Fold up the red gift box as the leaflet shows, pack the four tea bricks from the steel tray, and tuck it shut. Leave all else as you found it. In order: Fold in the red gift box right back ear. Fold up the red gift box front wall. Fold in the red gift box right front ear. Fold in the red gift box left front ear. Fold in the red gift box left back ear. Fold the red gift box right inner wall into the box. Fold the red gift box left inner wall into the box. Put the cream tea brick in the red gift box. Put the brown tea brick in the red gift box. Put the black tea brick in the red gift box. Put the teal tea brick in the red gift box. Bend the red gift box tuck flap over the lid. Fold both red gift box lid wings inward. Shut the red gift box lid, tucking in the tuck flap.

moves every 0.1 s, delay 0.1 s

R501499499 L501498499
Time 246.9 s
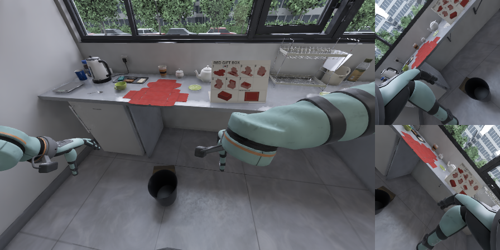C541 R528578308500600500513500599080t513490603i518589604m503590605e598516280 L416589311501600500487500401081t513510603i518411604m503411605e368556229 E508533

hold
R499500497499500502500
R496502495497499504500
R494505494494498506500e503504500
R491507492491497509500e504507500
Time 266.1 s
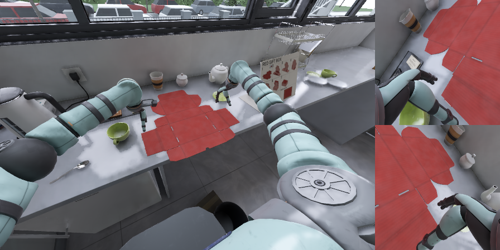C548 R561614397522593469446538576080t513490603i518589604m503590605e582568323 L458614349510592463525462411081t513510603i518411604m503411605e426562276 E475542

R500500498 L499501498
hold
hold
hold
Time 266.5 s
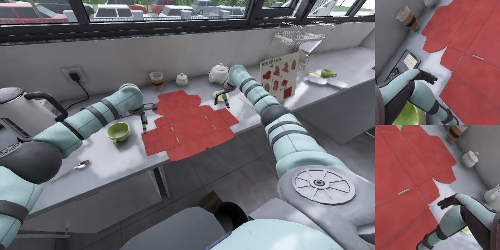C548 R561615398522593470446537576080t513490603i518589604m503590605e582569323 L458615349509593464525463411081t513510603i518411604m503411605e425563276 E475542

hold
hold
R499497498 L499497498
R499497497 L499496497
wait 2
R500507496 L501508496
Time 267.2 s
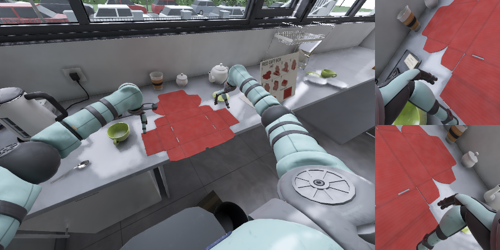C548 R560615397522593470446537576080t513490603i518589604m503590605e583569323 L457615349509593464525463411081t513510603i518411604m503411605e425563276 E475542

R501515494 L502516495500500499500
R502515494 L502516495
R501511495 L501512495
R501509495 L501510496
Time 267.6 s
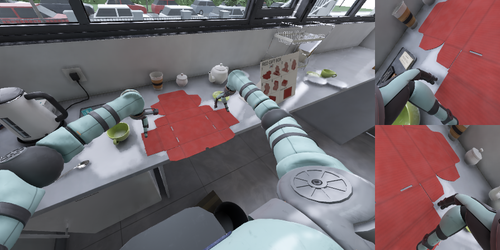C548 R561622396522593470446537576080t513490603i518589604m503590605e584572321 L458622347510593464524462411081t513510603i518411604m503411605e425567275 E475542

R500507496 L500508496
hold
R501504498
L500504499
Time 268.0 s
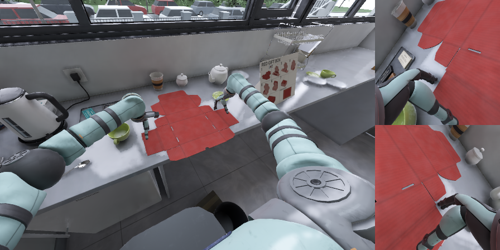C548 R561623396521593471446536576080t513490603i518589604m503590604e584573322 L459623348510593465524464410081t513510603i518411604m504410604e425568276 E475542

R500504498
Lm500500502
R500503497 L500503497
R498501493m501500502 L501502494
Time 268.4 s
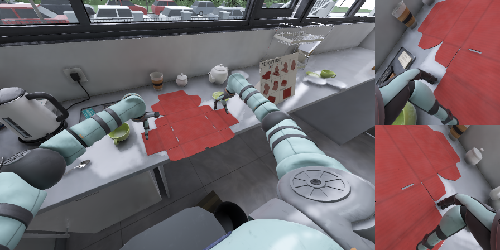C548 R561623396521594472446535577080t513490603i518589604m503590604e584573322 L459623348510593466525464410081t513510603i518411604m503410605e425568276 E475542

R497500487 L502501489
R499500478 L503501479
R501501469m503498501 L503501470m500505502
R499501465 L500501465m500507502
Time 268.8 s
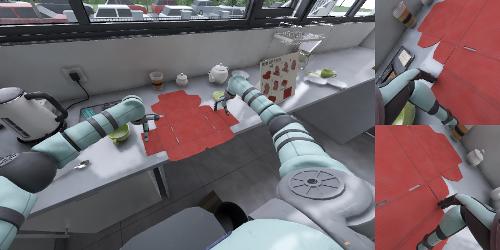C548 R561623388521594472446535577080t513490603i518589604m502593605e593575315 L460623340509594466525465410081t513510603i518411604m504405605e418569272 E475542

R495501465m503496501 L495502465m500508502
R488501467m502496501 L486502467m500507501
R481501469m502496501 L480501469m499507501
R478501471 L478501472
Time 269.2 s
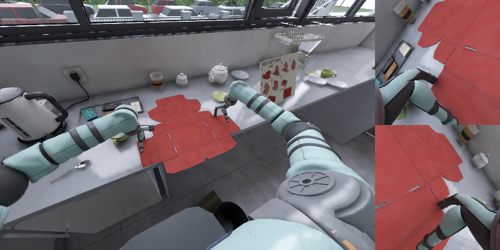C548 R556623374521593472447535577080t513490603i517589604m504590605e601575310 L455623327510593465524464410081t513510603i518411604m504412606e405570265 E475542

R479501474m501497501 L479501475
R485501480 L486500481m499501500
R492501487 L493500488m499500500
R497501493498500500500m501498500 L498500494499500500500m499499500
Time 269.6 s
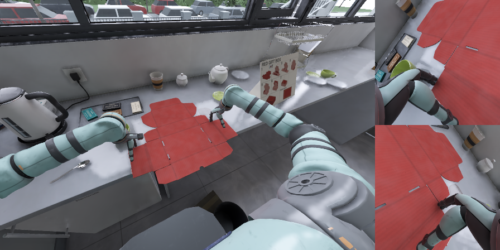C548 R550623367521593471447536577080t513490603i517588604m504589606e604575309 L449623319510593465524463410081t513510603i518411604m504414606e399570259 E475542

Ri501501500m501498500 Lm499498500
Ri502502500
Lm499497500
R499499498 L499499499
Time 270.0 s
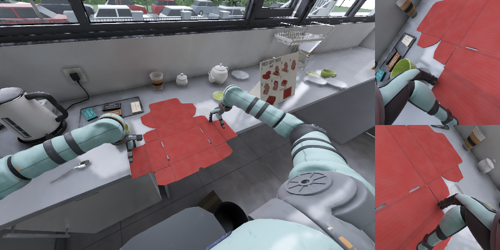C548 R549623366521593471447536577080t513490603i517589604m504589605e604575308 L449623319510593465524463410081t513511603i518411604m503413605e398570259 E475542

R499491501498501501500 L502491501500500500500m499497500
R499481505497503503500m500499500 L507483504502500499500m499496500
R503477510495509507500i499500500m499501500 L523485506506500498500m500499500
R506479512492514512500 L539492506510501498500m501500500
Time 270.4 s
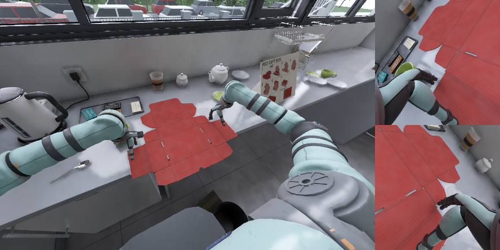C548 R550617369513593465450537578080t513490603i519590604m504588606e604572310 L454619320511594469523467409081t513511603i518411604m503410606e401568261 E475542

R508481513491517516500i499499501m499502500 L548497507513502498500
R509482514491519516500 L551499507514502498500
R509483514491519516500 L552500506514501498500
R509483514491519517500 L551500506514501497500
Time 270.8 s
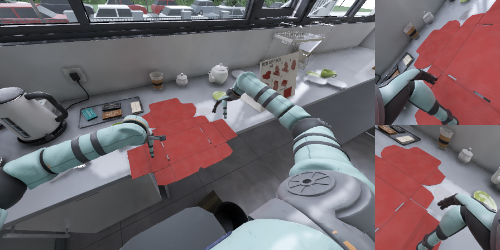C548 R552609375480586453463538585080t513490603i518588605m503590606e603570310 L476619325513598488521485403081t513511603i518411604m503410606e411572267 E475542

R508484513491519516500 L548501506514502497500
R506487511490518515500 L544503506513501497500
R502493507489517515500 L533510504509501498500
R498499504488517514500 L519516502506501499500
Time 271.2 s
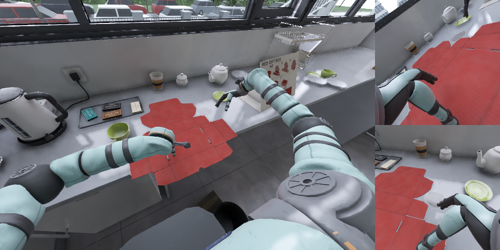C548 R554604380447569451478545587080t513490603i518587605m503590606e603570311 L495621328516599505518502402081t513511603i518411604m503410606e424578271 E475542

R495503502488516513500 L509516500505500501500
R493506501487515512500 L503512498507500502500
R493507500486514512500 L501504497510500504500
R493507499487514513500 L501497495513500506500
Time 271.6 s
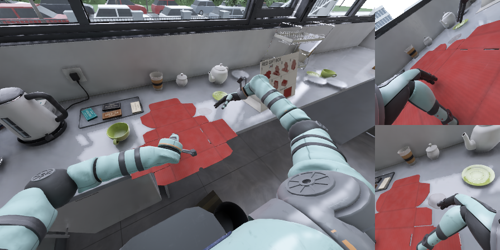C548 R551606382424546454487559580080t513489603i518587605m503590606e602573310 L498626329513598515518513402081t513511603i518411604m503410606e427583270 E475542

R492509499487514513500 L502496494514500507500e504504499
R491510498488513511500 L501498495513500506500e504503500
R486515495492509507500 L500499497510500504500
R481519491497504503500 L499500498506500502500
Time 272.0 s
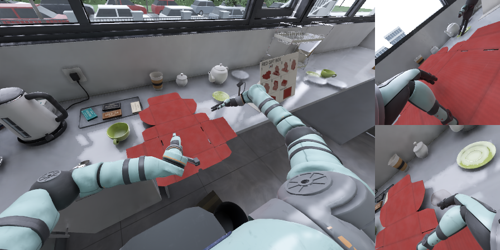C548 R546611382410525463491570571080t513490603i518587605m503590606e602579308 L499625328505595532516531406081t512511603i518411604m503410606e428584269 E475542

R475513487499501501500
R474505485500500500500 L499501499500500500500
R480498486502499500500 L498503501494500498500
R488495487503498500500 L498505502489500495500
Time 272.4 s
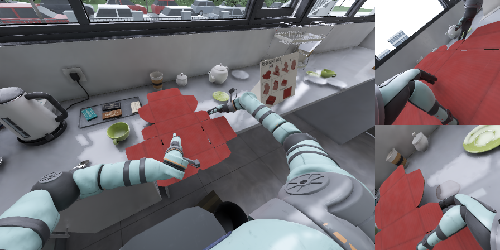C548 R536615376410525464491570571080t513490603i518587605m503590606e602583305 L499625328506595530516529405081t513511603i518411604m503410606e429584269 E475542

R494493488504497501500i500502499 L497506503486499493500
R497492489506495501500i500502499 L497507503484500492500t501499500
R497490489509491501500 L497507502488500494500
R496490489512486501500i501503499e495507500 L498506501493500497500m500501500e500496502
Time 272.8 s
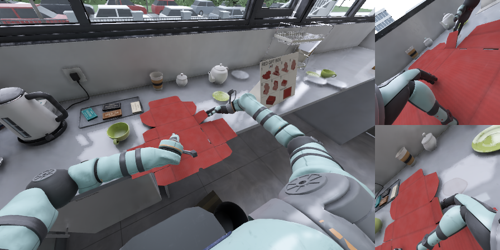C548 R534612371413528459484563576080t513489603i517588605m503590606e605583302 L498627329516598509518507402081t512511603i518411604m504410605e427582270 E475542

R493491488516484501500i501503499
R489493487520484500500 Lt501498501
R483497487522487498500
R479502486524491496500
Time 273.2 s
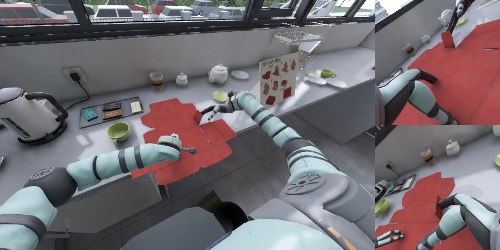C548 R530611366424542450466539585080t513489603i518590604m503590606e603588301 L498627330516598507518504402081t513512603i518411604m504410605e427581271 E475542

R476507486524495494500 Lt501497501m499501501
R475512488522499493500
R474518490518500491500
R477521493512500490500i500499500
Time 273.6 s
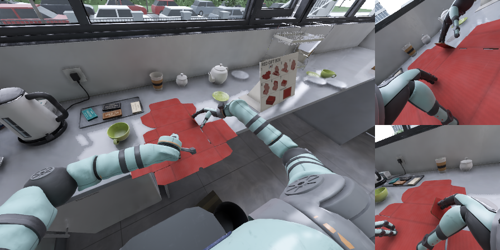C548 R519617362432565465465514593080t513489603i518590604m503590606e602594297 L498627330516598507518504402081t513511603i518411604m504410605e427581271 E475542

R485513497506500494500
R495503499502500498500m500500499 Lm499502501
Lt501497501
hold
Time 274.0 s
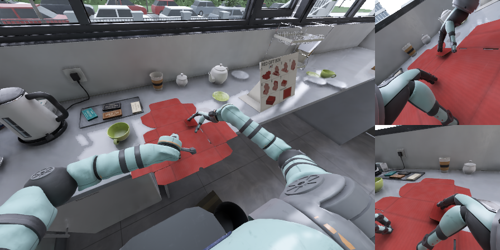C548 R516621361436570469466510593080t513489603i518585605m504590605e600595297 L498627330516598507518505402081t513511603i518411604m504410605e427581271 E475542

hold
hold
R500500500
R500500501m500500501 Lt502496501m499502502
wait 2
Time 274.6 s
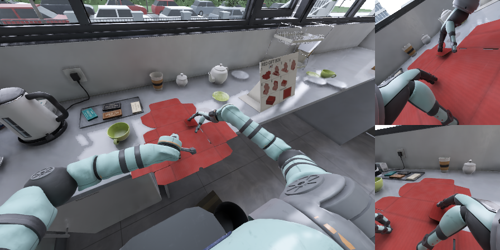C548 R516621362436570469466510593080t513489603i518585605m504589605e600595297 L498627330516598508518505402081t513511603i518411604m504410605e427581271 E475542

hold
R505483502t500502501i500502500m500498500 L499504500t502495501m499503501
R511468504501499501500t500505501i500499500 L499503500
R514468504504498503500t500515503i500492502m500494500 L499502500t502494501
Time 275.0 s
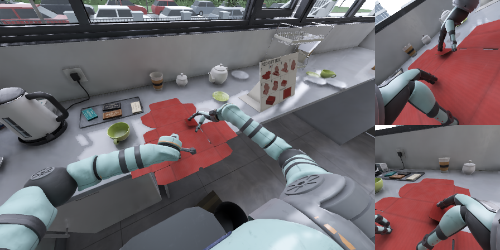C548 R518616362436570469466510593080t513490603i518586605m504589605e603592299 L498627330516598508518505402081t513511603i518411604m504410606e427581271 E475542

R516476502506496505500t500519504i499488503m500493501e508497494 Lt501494501m499503500
R517483497508495506500t500526503i499483502m500490501e508504487 L499501501
R518488492510495506500t500495499i500504499m500499500e509509481 L498499502t500497500
R517495481512495507500t500490497i501507497m500497499 L498496505m499502500
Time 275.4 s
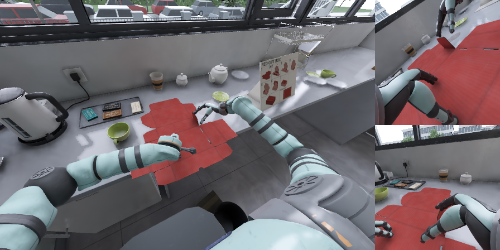C548 R525607362432568473460497592052t513511608i517572608m504581606e607592293 L498627330516598507518504402081t514507604i518411604m503411606e427581271 E475542

R515501469514495507500t500489497i501508497m500497499 L498492509
R514505457517495507500t500495498 L498489513t499502501m500499500
R514509449518496507500t500501499i500497500m500495500 L497490517t499503500m501498499
R515511446518497507500t500503500i500494500m500495500 L497493524t499503500m501498500
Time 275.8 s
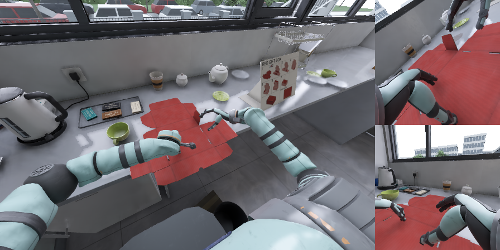C548 R532608347427566484455472585066t513500605i518580605m504578605e611602269 L498624335516598507518504402081t514507604i518411604m502412606e429578273 E475542

R514511446518496507500t500504500m500495500e485525429 L497497529t499503500
R514511447519496506500t500505500i500496500 L498501531m500499500
R513513449518496506500t500505500i500498500 L498504529t500501500
R510518457515496506500t500514499i500492500m500495499 L499510520
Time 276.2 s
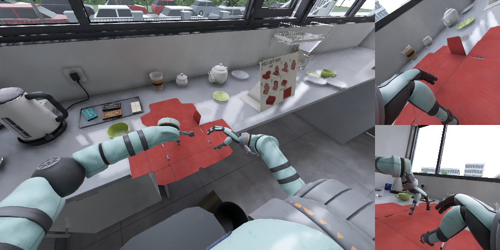C548 R539613325421562499456445571056t513504605i518574605m504573605e603610238 L497624348516598507518504402081t513511603i518411604m503411605e436575276 E475542

R506523467511497505500t500501500i500499500m500499500 L500514510
R500529482506498503500m500501500 L500509503
R495531496
R491520509
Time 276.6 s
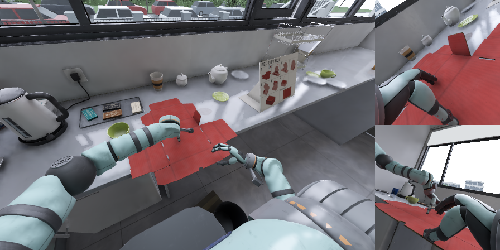C548 R541625315418556506458432561051t513508605i518572605m504572605e593614230 L497627354516598508518505402081t513511603i518411604m503411605e439576277 E475542

R488505515499499499500 L500505500m500499501
R491488512498501497500 Lm500498501
R495475508497502496500t500497500i500503500m500503500
R494470509496502497500t499498500e514495511 Lt500498501
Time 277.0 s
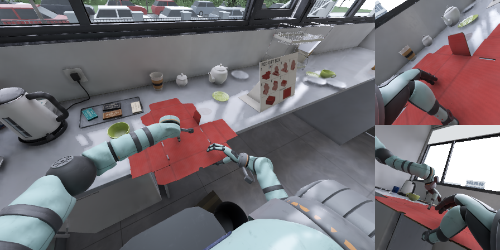C548 R537625320419559505456435562055t513504604i518572605m504573605e595614234 L497627354516598508518505402081t513512603i518411604m503412605e439576277 E475542

R492471514495502496500e514496518 Lm501497501
R490474519494503496500 Lt500498501
R487478524494503496500t499501501i500504500m500504500 Lm501498500
R485483527494502496500t499499501i500505500m500505500 Lt500498501
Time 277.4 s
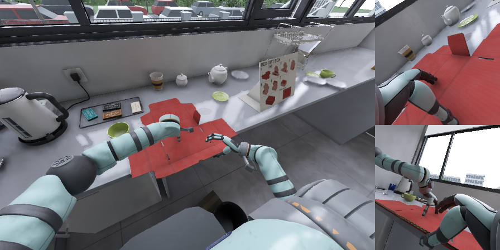C548 R534614326423564502455443569064t513499604i518575605m504575605e602612245 L497627354516598507518504402081t513511603i518411604m503409606e439576277 E475542

R485488529494503496500i500505500
R485495530495503495500m500503500 Lm501500500
R485501530495503495500t500505501
R485507529494503496500t499508501e490502533
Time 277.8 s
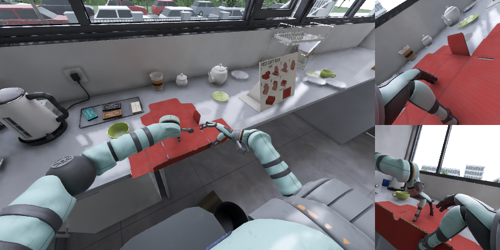C548 R528610338428569499454453575076t514492604i518581605m504580605e604610263 L497627354516598508518505402081t513511603i518411604m504409605e439576277 E475542

R486511526495503497500t498509501 Lt499498501m500501501
R491507516497502498500t498510501
R496502506t498511502
hold
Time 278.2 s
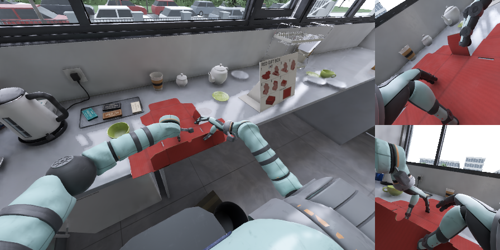C548 R524613347430572496454460579073t514495604i518581605m504581605e601610270 L497627354516598508518505402081t513511603i518411604m504409605e439576277 E475542

Rt498510501 Lm500501501
Rt498509501
R501499499501500500500 Lt499498501m500502501
R512495491503498502500t497507501
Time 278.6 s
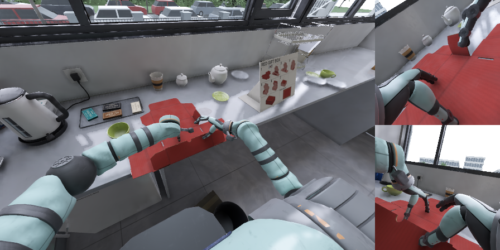C548 R524613347430572497455460579069t514499605i518581605m504581605e601610270 L497627354516598508518505402081t513511603i518411604m503409605e439576277 E475542

R522491483506496504500t497503501i500503500m500503500 Lt498497501
R525493482506497504500t496497500i500505500m500505500 Lm500502501
R524499486504498503500t497494500
R522503492501499502500t497493499
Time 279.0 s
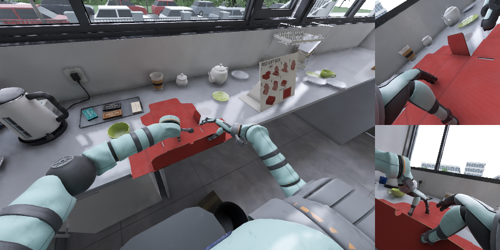C548 R533610341427569499454452575071t512500606i518585605m504584605e606609259 L497627354516598508518505402081t513511603i518411604m503409605e439576277 E475542

R521506497496500500500t498493498i500501500m500502500
R521509502489501497500t499492497i500503499m500504500 Lm500503501
R520512508484503495500t500492497m500504500e516484511
R519513513480504494500t501495498e516481519
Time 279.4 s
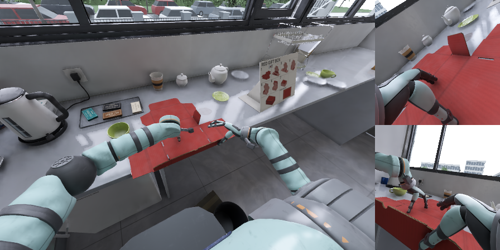C548 R543614340428569492454461580080t511492604i518587605m504588605e611604259 L497627354516598508518505402081t513511603i518411604m503409605e439576277 E475542

R517512517479504494500t502499500
R508506523483503496500
R497498528489501498500t502502501 Lm500503501
R485494526494500499500
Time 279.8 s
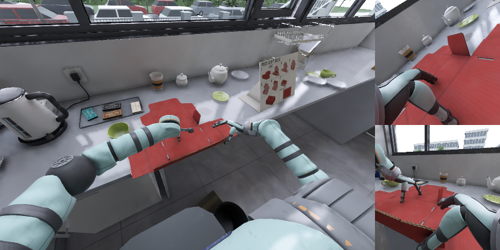C548 R548618348432569476456488589080t512488603i518589604m504589605e615596273 L497627354516598508518505402081t513511603i518411604m503410605e439576277 E475542

R476492520498501499500
R469492509501501497500 Lt499496501m501504501
R466493498501500494500
R468496486499501490500t502503501e500491512
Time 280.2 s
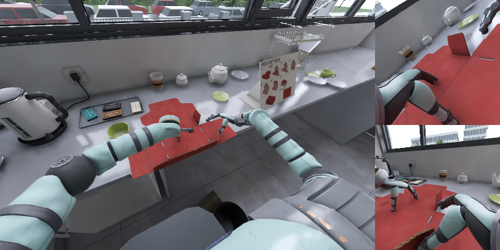C548 R537616355435571474456492589080t512488603i518589604m504589605e612594283 L497627353516598508518505402081t513512603i518411604m503410605e439576276 E475542

R472501477497501487500e503489510 Lm500504502
R480505471497500487500t502503501e504489507 L500505498
R488508470497500488500t502503501e505492502 Lt498495502
R494505481498500493500t502502500
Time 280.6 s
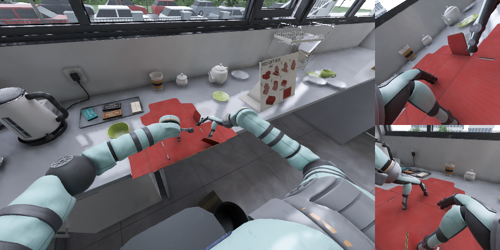C548 R528617345449581472456504590080t513491603i518589604m504589605e614589286 L497627353516598508518505402081t513511603i518411604m504410605e439576277 E475542

R498501494499500498500
Lt498495501
hold
Rt500501500
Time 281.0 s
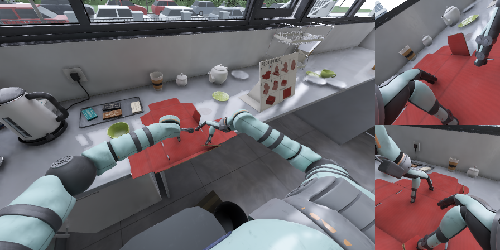C548 R527619341452583471456507590080t514493603i518589604m504589605e614589286 L497627353516598508518505402081t513511603i518411604m503410605e439576277 E475542

Rt500502500
R498498500501500499500 L499504498498500500500t498494502
R489495506508500495500t499501500 L493491493497499505500m500505501e496491503
R480491511516499490500 L485476487497498509500e488484504
